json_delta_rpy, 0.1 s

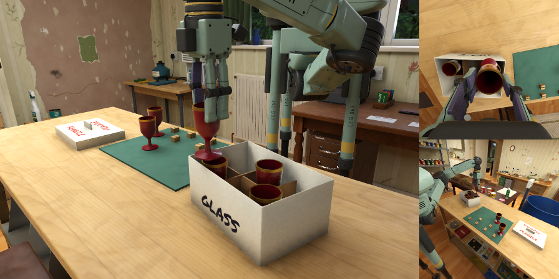R 775 -102 1079, 0 -1 -100, -52 -85 1, 50. Base. Camera 1253 134 1208, -85 -41 -34, -43 90 -3

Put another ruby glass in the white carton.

{"arm": {"position": {"x": 5.2, "y": 12.5, "z": 0.2}, "grip": 0.38}}
